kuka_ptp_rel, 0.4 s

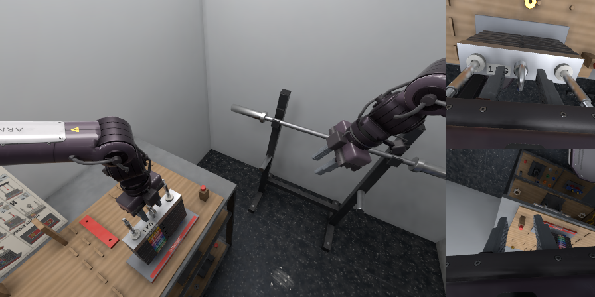R joints 120 77 -109 112 -75 18 48, 469 -297 357, 21 32 -92, -97 19 -16, 37. L joints 115 40 -127 114 -64 9 -143, 433 184 232, 0 0 -100, 84 -54 0, 45. Torso joints 835. Base. Camera 137 -7 759, 71 -5 -70, -7 -100 0

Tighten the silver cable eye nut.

R: PTP_REL {A1 -0.09, A2 0.06, A3 -0.07, A4 0.03, A5 0.12, A6 -0.09, A7 -0.04}
L: PTP_REL {A1 -4.23, A2 2.15, A3 5.29, A4 -0.39, A5 -3.96, A6 -2.42, A7 46.90}
SET_torso({t1 1.0})
